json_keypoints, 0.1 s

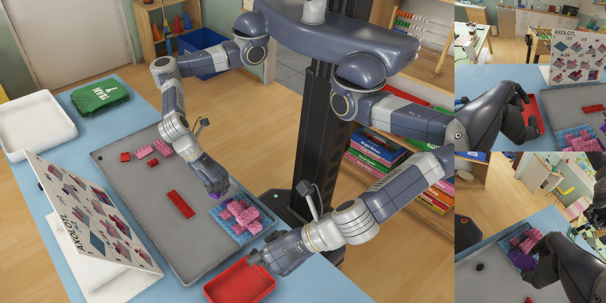R 436 34 860, -1 1 -100, -32 95 1, 15, tips 15 26 124, 15 67 125, 7 45 62, -10 42 56, -22 41 51. L 513 304 950, -4 -68 -73, -99 -5 10, 15, tips 17 -26 107, 17 -67 108, 6 -44 74, -10 -40 66, -22 -39 59. Base. Camera 831 625 1649, -45 -60 -67, -78 63 -4
{"right": {"points": [437.7, 33.5, 979.9, 442.0, 17.9, 859.8, 431.0, 50.7, 860.1], "thumb": [15.1, 26.3, 124.0], "index": [14.7, 67.1, 125.0], "middle": [6.8, 44.7, 62.3], "ring": [-9.7, 42.4, 56.2], "little": [-21.8, 41.4, 51.2]}, "left": {"points": [517.5, 386.1, 1037.1, 495.8, 303.4, 951.2, 530.1, 305.0, 947.9], "thumb": [17.0, -26.0, 106.8], "index": [17.4, -67.5, 107.9], "middle": [6.5, -43.5, 74.3], "ring": [-9.8, -40.0, 65.9], "little": [-21.5, -39.5, 59.3]}, "base": [0.0, 0.0, 0.000]}

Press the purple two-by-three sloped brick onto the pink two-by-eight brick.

{"right": {"points": [434.7, 41.7, 983.3, 437.9, 33.3, 863.3, 428.6, 51.1, 863.4], "thumb": [16.2, 45.7, 118.1], "index": [17.9, 49.2, 119.1], "middle": [6.8, 44.8, 62.2], "ring": [-9.8, 42.6, 55.9], "little": [-21.2, 40.7, 51.0]}, "left": {"points": [517.5, 385.9, 1037.3, 495.5, 303.3, 951.3, 530.3, 304.9, 948.0], "thumb": [17.2, -25.5, 106.8], "index": [17.4, -67.6, 108.0], "middle": [6.5, -43.9, 73.7], "ring": [-9.9, -40.1, 65.4], "little": [-21.3, -39.5, 59.0]}, "base": [0.1, -0.1, 0.000]}
